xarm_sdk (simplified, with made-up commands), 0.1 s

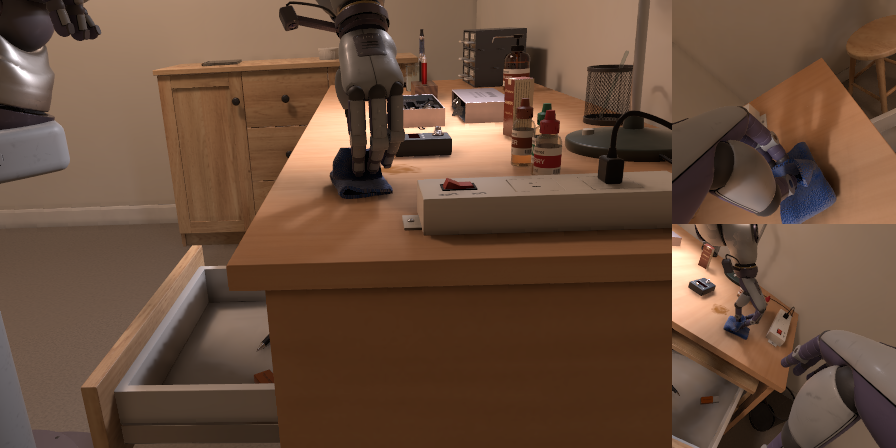R 486 177 946, 8 11 -99, 62 77 14, 106, tips 16 -12 136, 28 115 137, 6 116 138, -18 116 134. L 561 510 786, -6 3 -100, -92 39 7, 0, tips 19 -48 134, 24 -65 138, 5 -62 137, -12 -58 134. Camera 1140 126 942, -81 48 -32, 52 85 -5
right.set_servo_cartesian([486.4, 177.1, 945.6, 172.2, -0.3, 141.4])
right.set_gripper_position(850)
right.move_thumb(16.4, -12.2, 135.7)
right.move_index(28.4, 114.7, 137.3)
right.move_middle(5.5, 115.8, 137.9)
right.move_ring(-17.6, 115.8, 133.9)
left.set_servo_cartesian([561.0, 509.7, 786.3, 176.1, -0.1, -112.7])
left.set_gripper_position(0)
left.move_thumb(18.5, -48.3, 133.6)
left.move_index(23.6, -64.7, 138.4)
left.move_middle(5.5, -62.3, 137.3)
left.move_ring(-12.3, -57.6, 133.9)

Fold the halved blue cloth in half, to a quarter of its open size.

right.set_servo_cartesian([486.6, 177.1, 945.5, 172.2, -0.3, 141.4])
left.set_servo_cartesian([562.5, 509.1, 785.3, 176.8, -0.1, -112.7])
left.move_thumb(19.5, -64.3, 127.6)
left.move_index(22.6, -47.7, 132.4)
left.move_middle(5.5, -55.3, 134.3)
left.move_ring(-12.4, -59.5, 133.9)
